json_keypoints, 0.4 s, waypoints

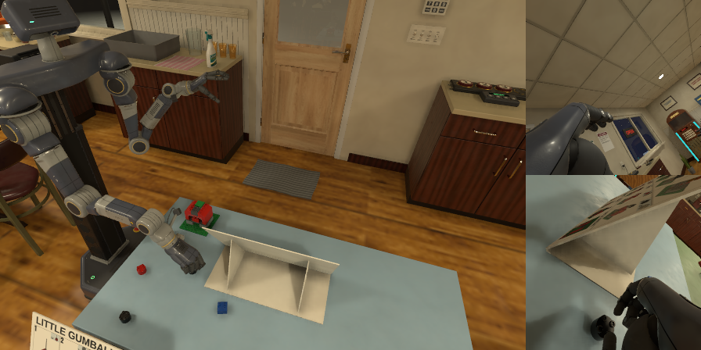R 614 -222 30, 0 0 -100, 100 -2 0, 13, tips 17 27 107, 17 67 108, 7 44 75, -10 40 66, -21 39 60. L 467 389 449, 89 24 -37, -36 -9 -93, 96, tips 15 12 123, 21 -106 124, 4 -106 125, -13 -107 122, -28 -104 102. Base. Camera 1049 -747 955, -25 75 -61, 94 33 3
{"right": {"points": [614.6, -222.8, 149.9, 597.7, -222.1, 29.9, 630.8, -222.8, 29.8], "thumb": [17.4, 27.1, 106.9], "index": [17.4, 66.8, 108.0], "middle": [6.5, 43.7, 74.6], "ring": [-9.9, 40.3, 66.0], "little": [-20.9, 38.6, 59.6]}, "left": {"points": [359.6, 360.0, 493.5, 446.0, 383.6, 394.7, 488.1, 394.6, 502.3], "thumb": [15.0, 12.0, 123.1], "index": [21.1, -105.7, 124.2], "middle": [4.0, -106.2, 125.3], "ring": [-12.5, -106.9, 121.6], "little": [-28.2, -104.4, 102.2]}, "base": [0.0, 0.0, 0.000]}

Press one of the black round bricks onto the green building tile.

{"right": {"points": [614.1, -222.5, 147.3, 597.5, -222.0, 27.4, 630.7, -222.8, 27.3], "thumb": [17.4, 26.9, 106.9], "index": [17.4, 66.7, 107.9], "middle": [6.5, 43.7, 74.8], "ring": [-10.2, 40.6, 65.4], "little": [-21.5, 38.8, 58.9]}, "left": {"points": [359.6, 360.1, 493.4, 446.0, 383.7, 394.6, 488.0, 394.7, 502.1]}, "base": [0.0, 0.1, 0.000]}
